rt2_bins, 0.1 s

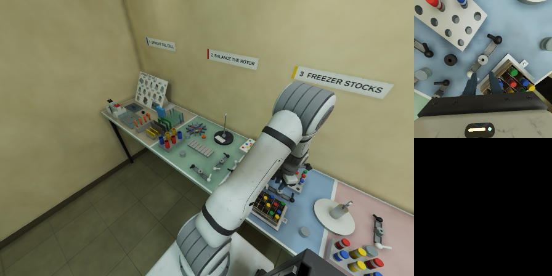R -30 -481 874, 0 1 -100, -72 69 0, 27. Base. Camera -23 86 1580, 48 -57 -67, -76 -64 0

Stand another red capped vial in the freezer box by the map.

0 123 110 128 128 128 128 193 128 128 128
